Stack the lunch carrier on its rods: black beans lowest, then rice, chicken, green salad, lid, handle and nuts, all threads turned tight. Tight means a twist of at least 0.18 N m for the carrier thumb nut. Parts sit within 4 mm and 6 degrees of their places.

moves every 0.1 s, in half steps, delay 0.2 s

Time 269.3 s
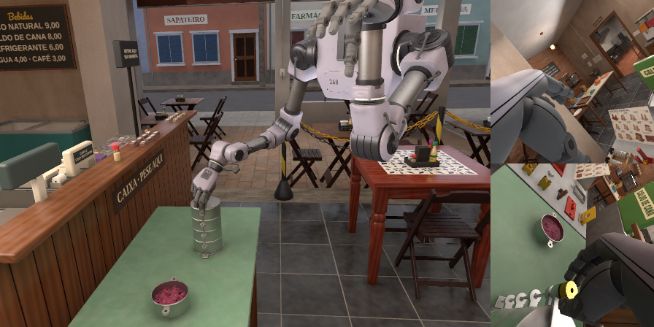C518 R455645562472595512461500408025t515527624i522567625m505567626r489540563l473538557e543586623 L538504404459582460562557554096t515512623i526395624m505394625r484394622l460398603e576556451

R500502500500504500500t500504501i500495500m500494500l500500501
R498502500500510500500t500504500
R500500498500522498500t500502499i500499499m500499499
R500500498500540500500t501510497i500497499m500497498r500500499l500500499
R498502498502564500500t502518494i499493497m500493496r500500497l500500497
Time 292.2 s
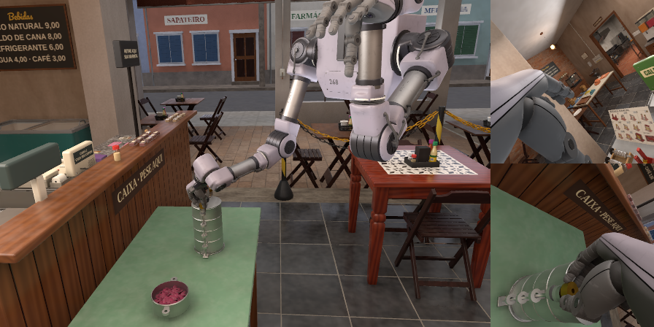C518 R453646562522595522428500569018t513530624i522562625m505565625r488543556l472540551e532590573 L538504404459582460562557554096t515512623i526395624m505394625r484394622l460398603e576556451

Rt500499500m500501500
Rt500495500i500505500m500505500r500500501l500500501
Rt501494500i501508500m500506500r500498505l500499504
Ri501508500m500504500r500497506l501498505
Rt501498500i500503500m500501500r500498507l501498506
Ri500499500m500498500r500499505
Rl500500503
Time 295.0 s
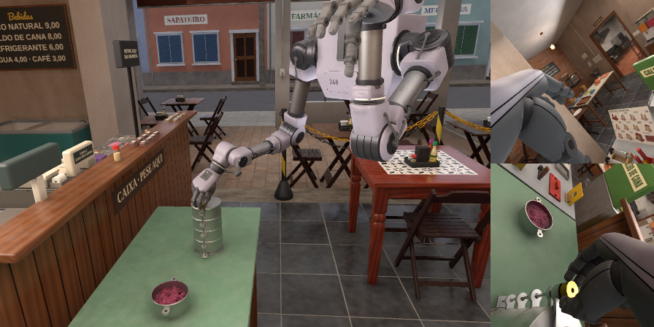C518 R455646562475595519440500420022t514529624i522567625m505566625r488541560l473539554e548589616 L538504404459582460562557554096t515512623i526395624m505394625r484394622l460398603e576556451

Rt501503501i500496500r500499505
Rt500504500i499494500m500501500
Rt500506500
Ri500499500
Rt501512496i499494497m500494498r500500499l500500499
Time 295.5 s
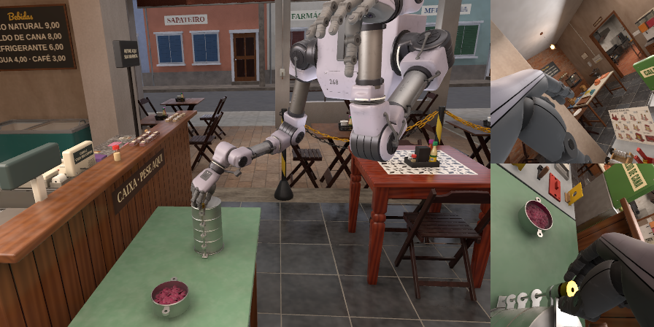C518 R455646562475595519440500420020t515530625i522564626m505567625r489540566l473538559e548589616 L538504404459582460562557554096t515512623i526395624m505394625r484394622l460398603e576556451

Rt503524491i499488495m500488496r500500497l500500498
Rt504532485i499482493m500484494l500500497
Rt503525490i499486496m500489496r500500497
Rm500489496r500500497l500500498
Rl500500498
Rr500500497l500500498
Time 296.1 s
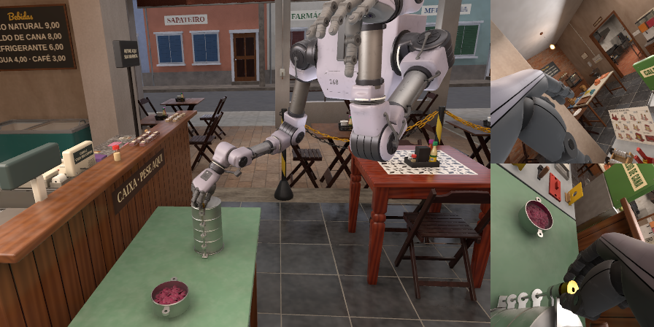C518 R455646563475595519440500420016t515533624i522563625m505566625r489540563l473538556e548589616 L538504404459582460562557554096t515512623i526395624m505394625r484394622l460398603e576556451

hold
Rr500501497l500501498
R498500498500506500500
R498500498500518500500
R498500496500532500500t503526489i499486495m500488495r500501498l500501498
R496500496500546500500t504530487i499485494m500486494
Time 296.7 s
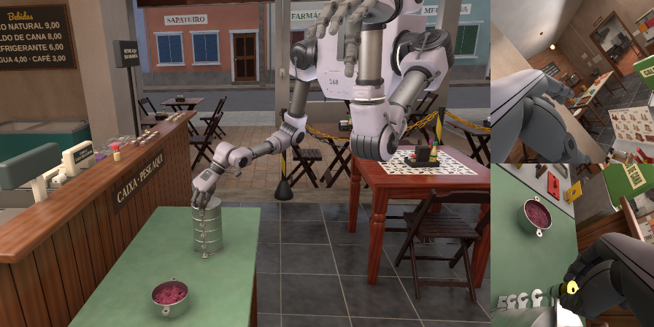C518 R455646562477595520435500424016t514533624i522562625m505566625r488541558l473538553e549590614 L538504404459582460562557554096t515512623i526395624m505394625r484394622l460398603e576556451

R496500496502556500500t506533484i499484493m500484493r500501499
R496498496502558500500t509535483i499484494r500501499l500501499
R498498498502550500500m500483493
R498498500500536502500t512535483i499486495m500482492
R498498500500524500500
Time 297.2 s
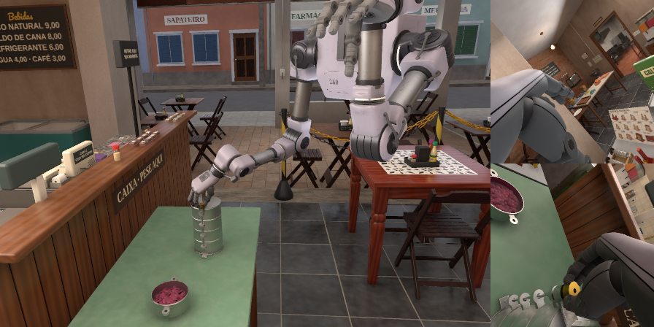C518 R454646562487595528409500458015t509533624i522559624m505567625r488542556l472540551e551593602 L538504404459582460562557554096t515512623i526395624m505394625r484394622l460398603e576556451

R500498500502520500500
R500500502500494500500t513535483m500481492
hold
R501500506t505528486i499488495m500478490
Rt500522489m500477490
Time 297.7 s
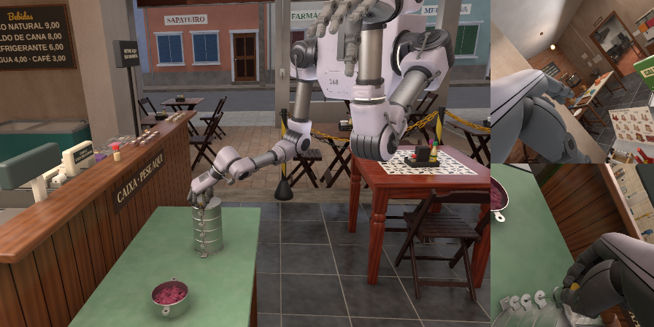C518 R454646561490595528405499467007t519540622i521557624m505567625r488543555l472540551e551594598 L538504404459582460562557554096t515512623i526395624m505394625r484394622l460398603e576556451

Rt499525487i499488495m500481493
Rt499515494i499494498m500490497
Rt500502499i500501500m500500499
R500502504502498500500t501500499i500502500m500501499
Rt500499499
Rt500498500i500501500m500501500
Ri500502500
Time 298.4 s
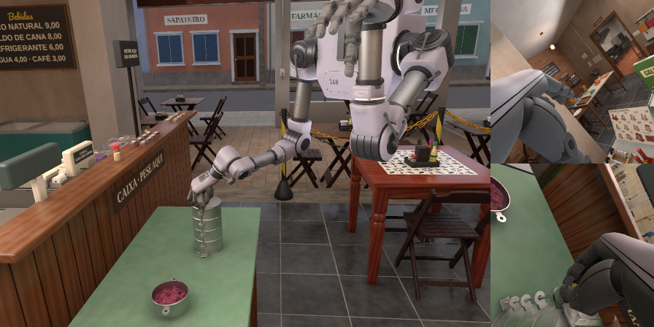C518 R454646561490595529406500467005t521543621i521556623m505568625r488543555l472540551e551594598 L538504404459582460562557554096t515512623i526395624m505394625r484394622l460398603e576556451

Rt499495501i500505501m500504500
Rt496484502i501512501m500506500r500498505l500498504
R500500502t494480503i501511501r500499505l500499504
Rt495485502i501507501m500502500r500499505l500499505
Rt497495501m500499500r500499506l500499505
R500492500m500498500
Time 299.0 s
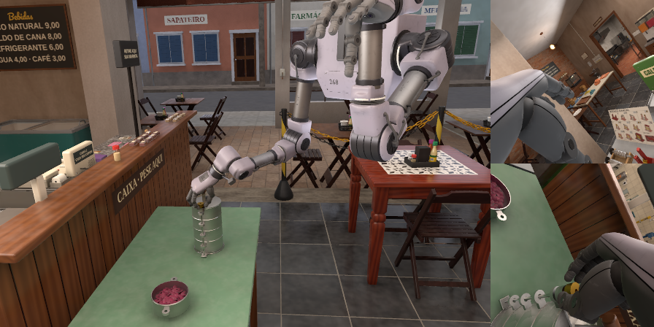C518 R454646562490595529406500467030t517526624i522568625m505574625r488541560l473539554e551594598 L538504404459582460562557554096t515512623i526395624m505394625r484394622l460398603e576556451

R500478500m500497500r500499504l500499503
R500466500
R500464500m500497500
R500472500
R500486500
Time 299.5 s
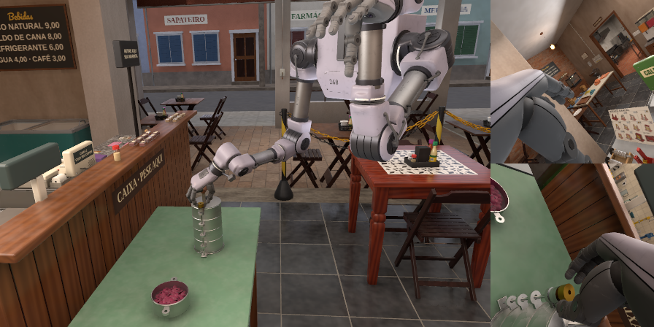C518 R454640562490595529406500467032t515524624i522569625m505571625r489540566l473537559e551594599 L538504404459582460562557554096t515512623i526395624m505394625r484394622l460398603e576556451

hold
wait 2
Rt500497500i500503500m500503500
hold
Ri500503500
hold
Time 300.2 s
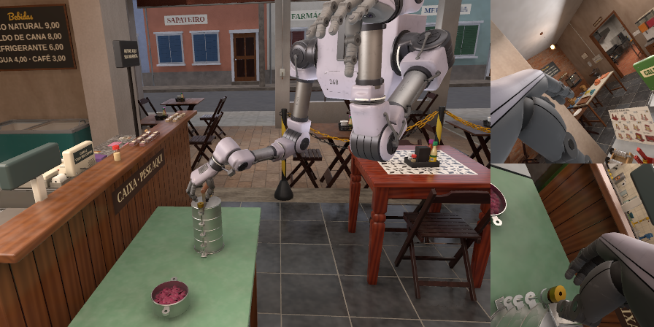C518 R454638562490595529406500467033t515523624i523571625m505571625r489540566l473537559e550594600 L538504404459582460562557554096t515512623i526395624m505394625r484394622l460398603e576556451

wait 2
R500500500500496500500
R500502502500490500500
R500502504500480500500
R498502504500472500500
R498504504500468500500
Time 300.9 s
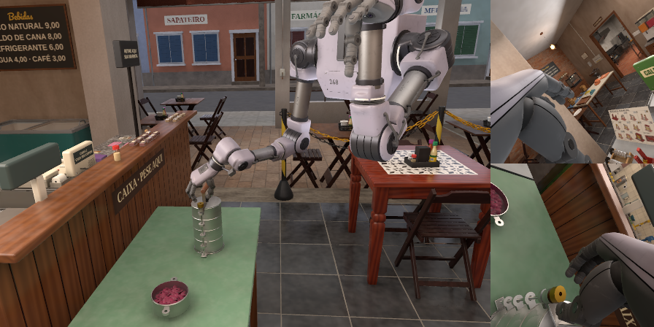C518 R454638562489595529407500463037t515521624i523573625m505572625r489540566l473537559e550594601 L538504404459582460562557554096t515512623i526395624m505394625r484394622l460398603e576556451

R499504506500466500500
R499504506498466500500
R497504506498466500500
R496502504500470500500
R498502504500480500500
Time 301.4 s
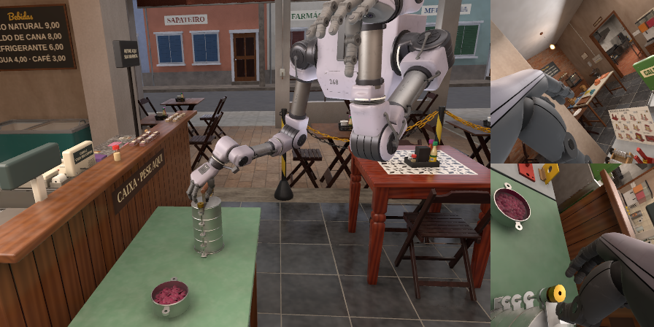C518 R453639563480595523424500435037t515521624i523573625m505572625r489540566l473537559e548590614 L538504404459582460562557554096t515512623i526395624m505394625r484394622l460398603e576556451

R500502502500488500500
hold
hold
hold
R500512500t500503500i500497500m500497500
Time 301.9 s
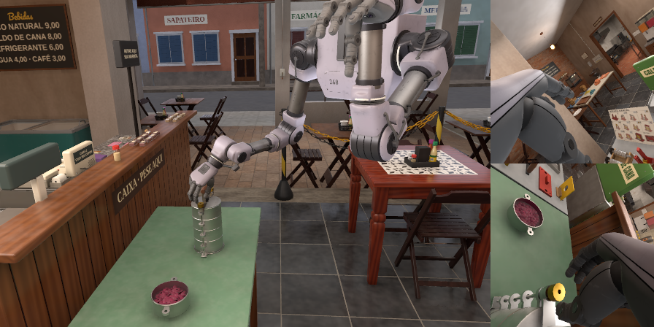C518 R453639564476595521434500425037t515521624i523573625m505572625r489540566l473537559e546589617 L538504404459582460562557554096t515512623i526395624m505394625r484394622l460398603e576556451

R500524500i500499500m500499500
R500528500t501514497i500494499m500494498r500500499l500500499
R500526500t500502500i500498500m500498500r500500501l500500501
R500516498498500500500t500505499i500497499m500497499r500501500l500501500
Rt501512497i500494499m500494499r500501498l500501498
